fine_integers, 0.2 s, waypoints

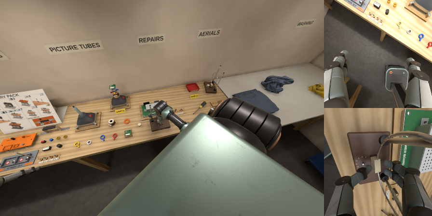R 448 -354 79, 20 -12 -97, 84 -48 24, 26, tips 0 -22 146, 12 21 146, -12 21 147. L 538 366 303, 31 2 -95, -1 -100 -3, 126, tips 0 75 145, 12 -74 147, -12 -74 147. Base. Head -44 53. Camera 107 -51 840, 43 -42 -80, -69 -72 0
44801,-35408,7921,25338,14655,1709,2571,0,-2213,14554,1151,2069,14633,-1151,2067,14656,53849,36617,30262,-30780,193,-4823,12610,0,7514,14544,1152,-7407,14654,-1151,-7407,14653,0,0,0,-7672,9263

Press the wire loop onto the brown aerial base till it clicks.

44929,-35430,7237,25644,14817,1571,2590,0,-2165,14550,1151,2024,14614,-1152,2080,14651,53802,36614,30257,-30786,191,-4827,12610,0,7515,14544,1151,-7410,14652,-1152,-7410,14652,0,1,1,-7655,9259
